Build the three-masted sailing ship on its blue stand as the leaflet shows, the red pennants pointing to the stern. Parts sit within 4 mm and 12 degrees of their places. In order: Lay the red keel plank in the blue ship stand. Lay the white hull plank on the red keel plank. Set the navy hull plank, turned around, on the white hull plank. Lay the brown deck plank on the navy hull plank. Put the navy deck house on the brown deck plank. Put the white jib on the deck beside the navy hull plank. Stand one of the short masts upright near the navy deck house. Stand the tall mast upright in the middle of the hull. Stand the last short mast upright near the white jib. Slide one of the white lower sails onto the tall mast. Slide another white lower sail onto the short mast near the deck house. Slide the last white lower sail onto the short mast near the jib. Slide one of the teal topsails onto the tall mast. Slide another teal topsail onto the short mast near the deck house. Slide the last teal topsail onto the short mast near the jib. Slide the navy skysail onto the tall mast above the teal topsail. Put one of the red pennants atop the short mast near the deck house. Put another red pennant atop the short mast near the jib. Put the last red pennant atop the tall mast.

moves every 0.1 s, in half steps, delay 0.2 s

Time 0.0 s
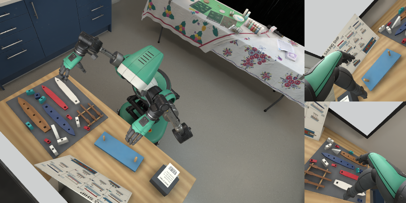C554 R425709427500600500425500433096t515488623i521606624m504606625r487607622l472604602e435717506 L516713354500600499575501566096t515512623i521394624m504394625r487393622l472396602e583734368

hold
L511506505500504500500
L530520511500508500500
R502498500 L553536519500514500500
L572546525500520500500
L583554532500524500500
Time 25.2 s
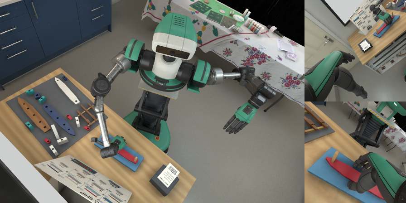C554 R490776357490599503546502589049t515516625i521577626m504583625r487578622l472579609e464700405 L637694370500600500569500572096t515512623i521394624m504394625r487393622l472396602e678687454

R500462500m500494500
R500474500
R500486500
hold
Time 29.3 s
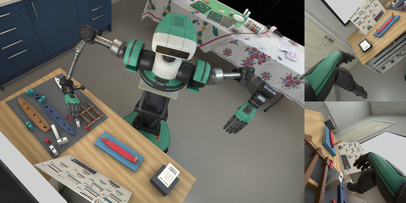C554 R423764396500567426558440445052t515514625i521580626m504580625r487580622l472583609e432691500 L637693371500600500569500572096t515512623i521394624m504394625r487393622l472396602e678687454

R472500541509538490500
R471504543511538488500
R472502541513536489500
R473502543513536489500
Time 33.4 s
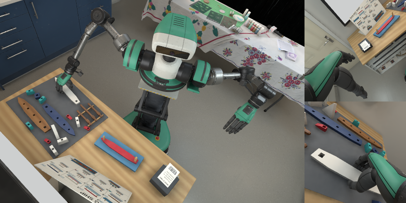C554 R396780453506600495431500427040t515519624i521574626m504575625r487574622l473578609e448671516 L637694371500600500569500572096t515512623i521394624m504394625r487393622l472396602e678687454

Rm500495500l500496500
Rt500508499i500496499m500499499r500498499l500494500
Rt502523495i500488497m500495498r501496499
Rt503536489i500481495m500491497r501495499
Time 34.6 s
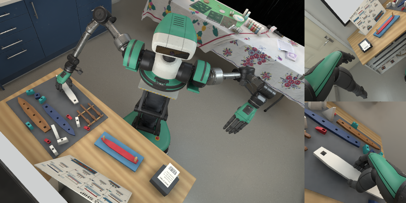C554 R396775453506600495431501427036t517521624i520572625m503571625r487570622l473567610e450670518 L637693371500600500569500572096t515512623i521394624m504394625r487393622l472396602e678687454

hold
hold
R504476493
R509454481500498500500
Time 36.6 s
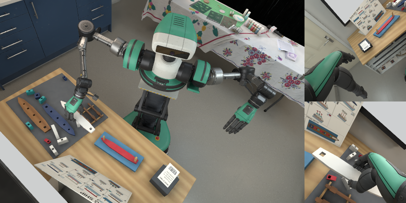C554 R433753387505600496442500419036t515521624i520572625m504571625r487571622l473567610e430681493 L637693371500600500569500572096t515512623i521394624m504394625r487393622l472396602e678687454

R594482434500494500500
R597484437500494502500
R600484442500494502500e513578392
R603484446500494500500e521564392
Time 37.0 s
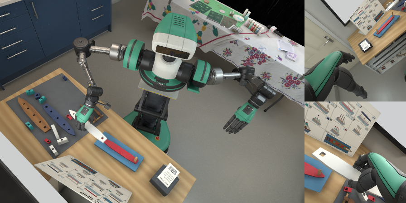C554 R452750373505600497445500417036t515521624i520572625m504571625r487571622l473567610e426699475 L637693371500600500569500572096t515512623i521394624m504394625r487393622l472396602e678687454

R605482449500492500500e532554392
R606484453e540546392
R607486456500494502500e546528394
R607496457500494502500e550520401
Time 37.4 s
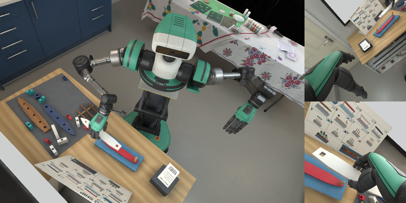C554 R475746360505600497449500414036t515521624i520572625m504571625r487571622l473567610e432716448 L637693370500600500569500572096t515512623i521394624m504394625r487393622l472396602e678687454

R595516463500494500500
R577542469500494500500
R547554482
R520548492
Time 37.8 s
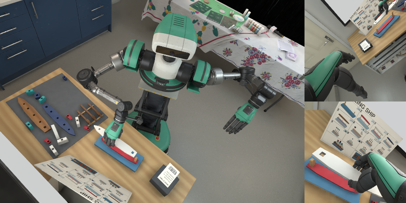C554 R493748353504600497452499412036t515521624i520572625m504571625r487571622l473567610e440719433 L637694370500600500569500572096t515512623i521394624m504394625r487393622l472396602e678687454

R502528499498498500500
R500512502
hold
hold
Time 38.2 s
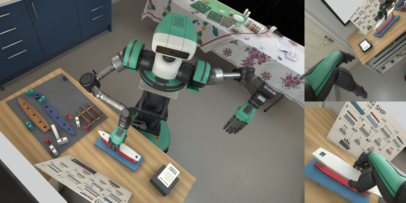C554 R497756351504600497454499411036t515521624i520572625m504571625r487571622l473567610e444724431 L637693370500600500569500572096t515512623i521394624m504394625r487393622l472396602e678687454

Rr500493498
R500500502
R500504502
R500510502
R500518500
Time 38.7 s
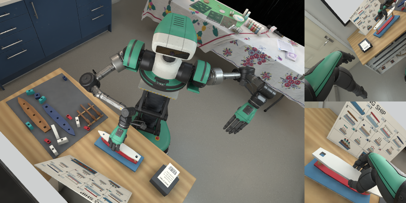C554 R497757351504600497454499411036t515521624i520572625m504571625r487571622l473567610e444724431 L637694370500600500569500572096t515512623i521394624m504394625r487393622l472396602e678687454

R500522500
R500516500
hold
hold
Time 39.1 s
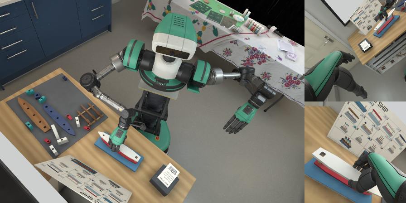C554 R497760351504600497454499411036t515521624i520572625m504571625r487571622l473567610e444725432 L637694370500600500569500572096t515512623i521394624m504394625r487393622l472396602e678687454

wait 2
R501500502500502498500
R501504502
R500508502499500496500
R500512502497500495500
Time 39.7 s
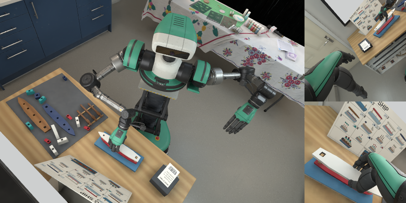C554 R498761352505600497453499412036t515521624i520572625m504571625r487571622l473567610e444725432 L637694370500600500569500572096t515512623i521394624m504394625r487393622l472396602e678687454

R500520502
R500528500
R500532500
R500532500e501504506
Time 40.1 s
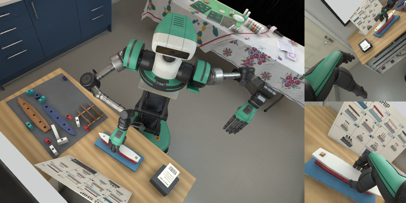C554 R498764352507600495453499412036t515521624i520572625m504571625r487571622l473567610e443727434 L637693370500600500569500572096t515512623i521394624m504394625r487393622l472396602e678687454

R500532500e499502504
R498528500
R500518502
hold
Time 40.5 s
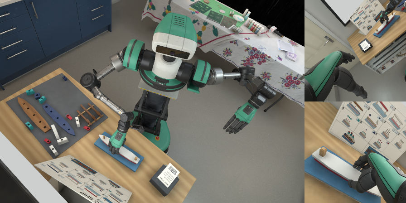C554 R498771352507600495453499412036t515521624i520572625m504571625r487571622l473567610e443728435 L637694370500600500569500572096t515512623i521394624m504394625r487393622l472396602e678687454

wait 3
R500500500t499529492i500483496m501491498r501495498
Rt499510498i500494499m500497499r500498500
Rt500499500i500501500m500501500r500501500l500501500
Rt500499500l500502500
Rt500499500i500502500m500502500r500502500l500503500
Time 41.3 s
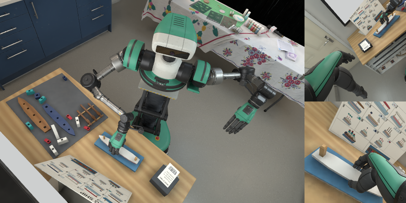C554 R497773352507600495453499412037t515520624i520572625m504572625r487571622l473567610e444729435 L637694370500600500569500572096t515512623i521394624m504394625r487393622l472396602e678687454

Rt500499500i500502500m500502500r500503500l500503500
Rt500495500i500506500m500505500r500506500l500507500
Rt500490500i500510500m500510500r500510500l500516500
Rt500493500i500507500m500508500
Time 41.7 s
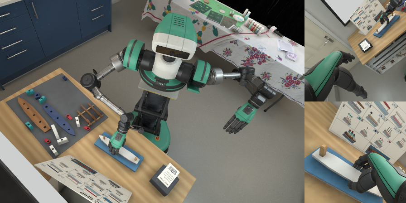C554 R498773352507600495453499412044t515516624i520576626m504575625r487575622l472572610e444729435 L637694370500600500569500572096t515512623i521394624m504394625r487393622l472396602e678687454

hold
Ri501501500r501502500
hold
R498496500t500501500
R498478501
R491460504
